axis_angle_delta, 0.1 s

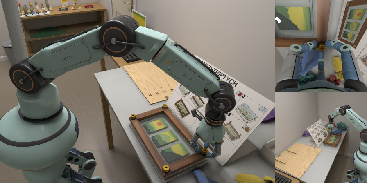R 477 -409 876, 0 0 -100, 88 -48 0, 28, tips 0 -22 147, 19 11 146, -19 11 147. Base. Camera 63 -712 1478, 34 73 -59, 91 -42 -1

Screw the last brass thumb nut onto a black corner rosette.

position: 0.1 -0.1 0.0; rotation: 0.00 0.00 1.00 27.7; index: -0.1 -0.1 0.0; middle: 0.0 0.0 0.0
base: 0.0 0.0 0.0
